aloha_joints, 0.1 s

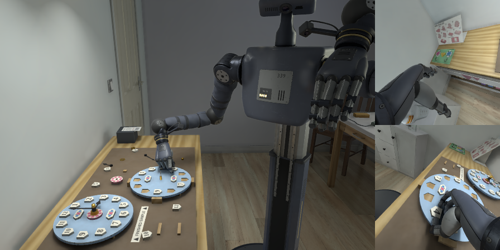R joints -29 27 33 105 77 -85 -56, 266 -385 35, -19 23 -96, 77 64 0, 19, tips 17 24 107, 17 70 108, 6 45 63, -10 42 56, -21 41 51. L joints 89 64 -55 122 76 -98 52, 475 268 456, 0 0 -100, -100 0 0, 96, tips 15 12 123, 21 -106 124, 4 -106 125, -13 -107 122, -28 -104 102. Torso joints 806. Base. Camera 1042 403 607, -71 -64 -30, -66 75 -2
[1.550, 1.109, -0.954, 2.122, 1.333, -1.718, 0.906, 1.00, 0.015, 0.012, 0.123, 0.021, -0.106, 0.124, 0.004, -0.106, 0.125, -0.013, -0.107, 0.122, -0.028, -0.104, 0.102, -0.507, 0.477, 0.580, 1.831, 1.343, -1.492, -0.976, 0.19, 0.017, 0.024, 0.107, 0.017, 0.070, 0.108, 0.006, 0.045, 0.063, -0.010, 0.042, 0.056, -0.021, 0.041, 0.051, 0.806, 0.000, 0.000, 0.000]

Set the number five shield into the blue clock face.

[1.551, 1.108, -0.954, 2.122, 1.333, -1.719, 0.907, 1.00, 0.015, 0.012, 0.123, 0.021, -0.106, 0.124, 0.004, -0.106, 0.125, -0.012, -0.107, 0.122, -0.028, -0.104, 0.102, -0.507, 0.477, 0.580, 1.829, 1.343, -1.491, -0.978, 0.23, 0.016, 0.021, 0.107, 0.016, 0.071, 0.108, 0.006, 0.045, 0.062, -0.010, 0.042, 0.056, -0.021, 0.041, 0.051, 0.806, 0.000, 0.000, 0.000]
